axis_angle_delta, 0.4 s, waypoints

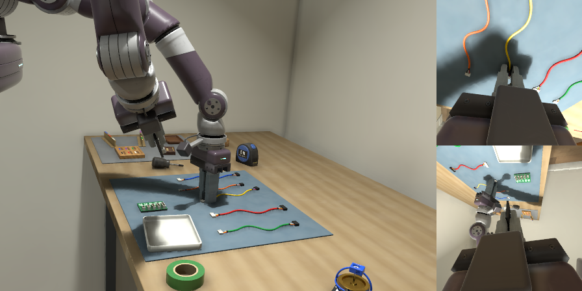R 422 -84 194, 25 67 -70, -94 1 -34, 8. L 560 63 12, 0 0 -100, 45 -89 1, 11. Camera 377 -860 387, 20 95 -25, 98 -19 7

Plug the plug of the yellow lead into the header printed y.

right position: 0.0 0.0 0.0; gripper: 0.0
left position: 0.1 0.0 0.0; rotation: -1.00 -0.03 -0.03 0.4; gripper: 2.1
